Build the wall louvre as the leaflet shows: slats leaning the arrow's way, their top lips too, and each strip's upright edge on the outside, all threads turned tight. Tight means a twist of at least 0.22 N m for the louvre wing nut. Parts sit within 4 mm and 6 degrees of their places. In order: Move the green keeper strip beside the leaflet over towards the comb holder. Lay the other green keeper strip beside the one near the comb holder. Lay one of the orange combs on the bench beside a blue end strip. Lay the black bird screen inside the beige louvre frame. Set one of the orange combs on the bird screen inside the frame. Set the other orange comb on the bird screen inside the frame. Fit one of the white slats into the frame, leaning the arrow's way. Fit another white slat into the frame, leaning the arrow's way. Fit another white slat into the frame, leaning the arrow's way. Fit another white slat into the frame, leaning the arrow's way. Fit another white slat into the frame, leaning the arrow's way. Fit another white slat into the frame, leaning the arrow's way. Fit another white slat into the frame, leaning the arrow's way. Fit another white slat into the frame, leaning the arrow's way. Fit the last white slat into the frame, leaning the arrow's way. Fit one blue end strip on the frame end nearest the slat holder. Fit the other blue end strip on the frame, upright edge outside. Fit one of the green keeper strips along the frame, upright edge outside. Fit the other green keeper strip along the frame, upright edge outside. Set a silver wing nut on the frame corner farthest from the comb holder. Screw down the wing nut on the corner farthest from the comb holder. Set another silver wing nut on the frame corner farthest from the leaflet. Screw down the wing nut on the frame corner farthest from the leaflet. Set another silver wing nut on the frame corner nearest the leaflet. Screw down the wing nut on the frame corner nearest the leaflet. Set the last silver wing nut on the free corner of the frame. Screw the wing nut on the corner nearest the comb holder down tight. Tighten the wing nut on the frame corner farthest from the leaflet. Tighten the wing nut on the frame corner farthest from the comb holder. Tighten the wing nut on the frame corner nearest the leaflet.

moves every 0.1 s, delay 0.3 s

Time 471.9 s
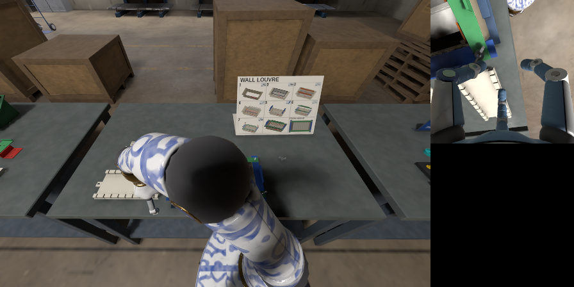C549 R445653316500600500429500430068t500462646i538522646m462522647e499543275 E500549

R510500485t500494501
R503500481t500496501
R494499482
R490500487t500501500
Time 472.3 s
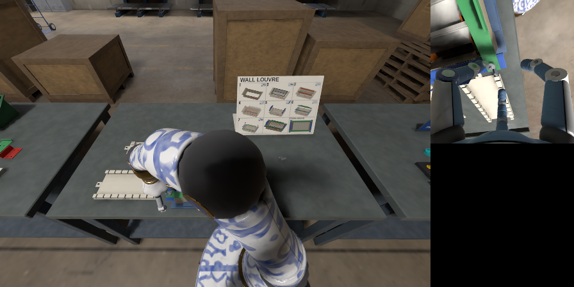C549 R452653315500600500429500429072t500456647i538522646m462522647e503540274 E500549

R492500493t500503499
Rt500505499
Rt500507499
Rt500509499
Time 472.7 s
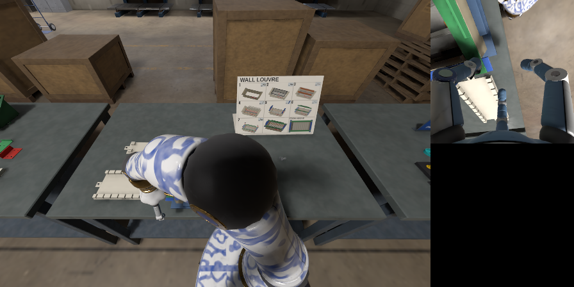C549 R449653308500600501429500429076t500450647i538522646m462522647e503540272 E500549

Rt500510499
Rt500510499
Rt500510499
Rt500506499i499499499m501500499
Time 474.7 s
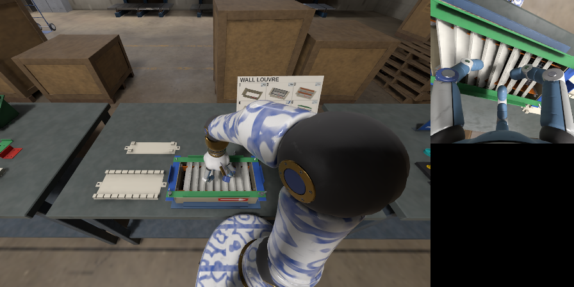C549 R511643338499600500407500536040t500461641i520511633m480511633e528534274 E500549

R559498530500531499500t500499499i501500500m500501500
R559498530500531499500t500503500i502502501m497502501
R560498530501531499500t500504500
R559499530501531499500t500505500m498501501
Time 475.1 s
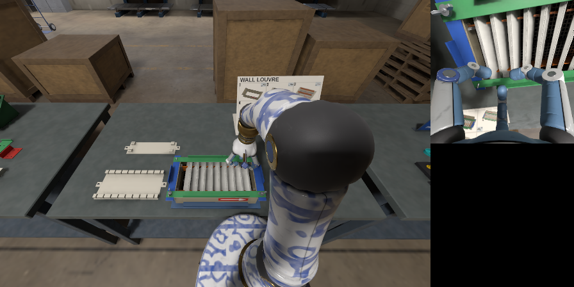C549 R533642349499600499429500570026t500473632i516509631m484509630e524536284 E500549

R559498530500531499500
R559498530500531499500i501500500
R558501529501530499500e513528545
R556505527501529499500e517531543
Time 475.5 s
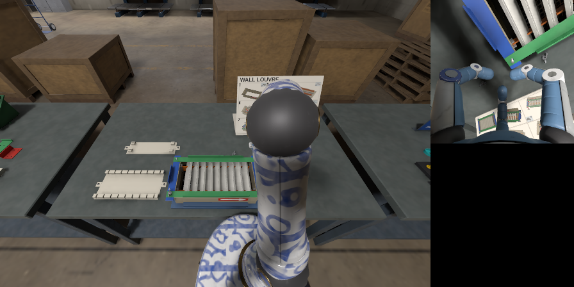C549 R562641364500600499475501597030t500477633i519512632m480512632e524544302 E500549

R545515522501524499500
R530527515501516500500
R515536509501508500500
R505540504501503499500
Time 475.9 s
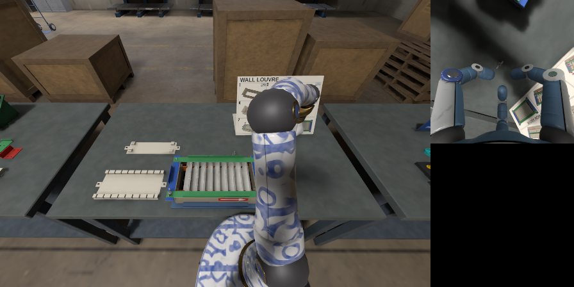C549 R583643374500600499513501599030t500477633i520512632m480512632e531557320 E500549

R500534501
R500523500
R500512500
R499505500
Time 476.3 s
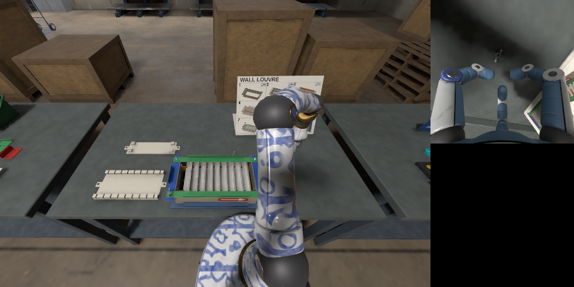C549 R590660377500600499524501597030t500477633i520512632m480512632e535564327 E500549

hold
hold
R500501499
R498509495500499500500e497502502
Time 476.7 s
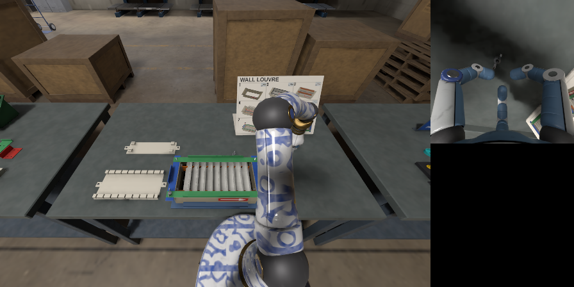C549 R589663377500600499524500597030t500477633i520512632m480512632e535565328 E500549

R495518492500498501500e496503502
R495521493500498501500e498504503
R497520495500498500500
R498517497
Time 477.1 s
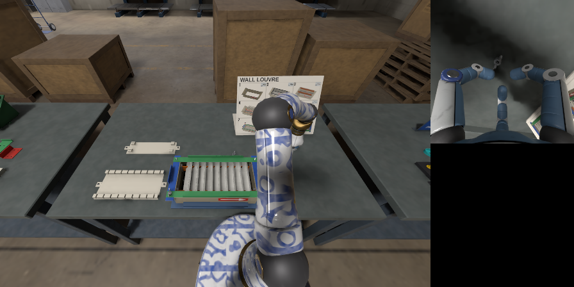C549 R589666376500600500523500597030t500477633i520512632m480512632e534566329 E500549

R499513499
R500507500
hold
hold
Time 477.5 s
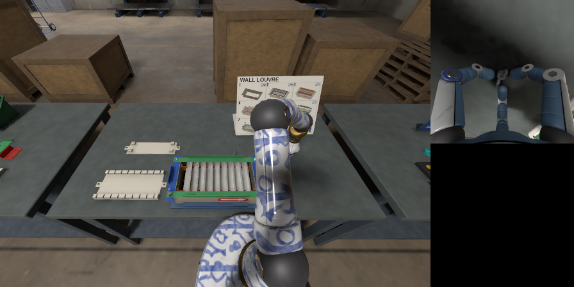C549 R587674374500600500521500598030t500477633i520512632m480512632e534569330 E500549

Rt500505500i496498500m504498500
hold
Ri496498500m504498500
Rt500503500i496498500m504497500
Rt500503500i496498500
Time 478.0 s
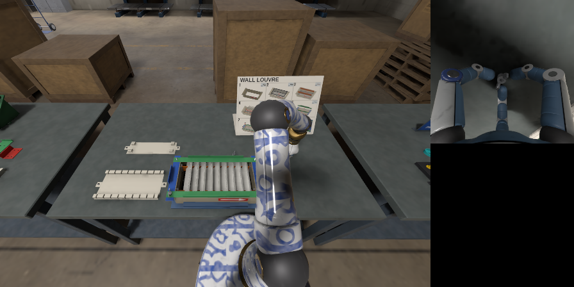C549 R587675374500600500521500598023t500481632i518510632m483510632e534569331 E500549

Rt500503500i496498500m504498500
Rt500504500i496497500m504498500
Rt500499500i496497500m504498500
Ri496497500m499500500
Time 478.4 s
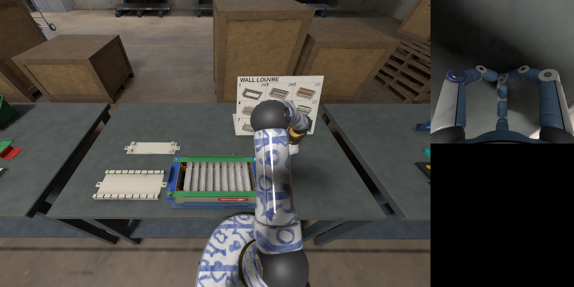C549 R587675374500600500521500598016t500484632i514508632m486508632e534569331 E500549

Rt500502498i498498498m501499498
Rt500505498i497498497m504497497
Rt500507496i495497495m507496495
Rt500506497i495496496m506496496
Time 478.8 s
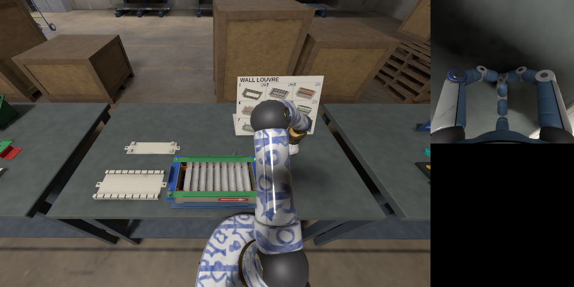C549 R587675374500600500521500598013t500483633i511507633m488507633e535569331 E500549

hold
R499493499m505496497
R497481499500502500500
R489471495500506500500
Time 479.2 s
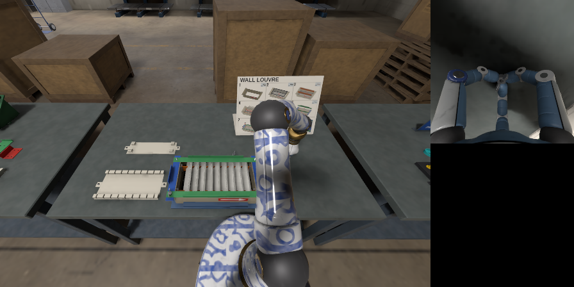C549 R587675374500600500521500598010t500485632i511507632m490506631e534569331 E500549

R477466490500512500500
R466462486500519500500e468476473
R457460482500525500500e462475467
R455461481499526500500e464476463
